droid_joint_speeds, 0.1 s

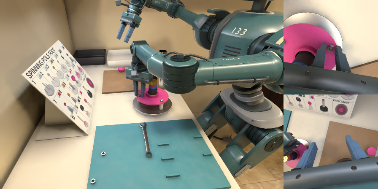R joints 126 72 -107 112 -81 74 15, 474 -303 273, 46 21 -86, 43 -90 1, 66. L joints 86 -3 -92 79 -94 87 137, 420 -98 69, 1 0 -100, 81 -58 0, 21. Torso joints 364. Base. Camera 517 580 477, -14 -85 -52, -99 16 0

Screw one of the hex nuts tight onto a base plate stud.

[0.00, 0.00, 0.00, 0.00, 0.00, 0.00, 0.00, 0.40, 0.04, -0.02, -0.05, -0.02, 0.04, -0.01, -1.89, 0.81, 0.000, 0.000, 0.000, 0.00]
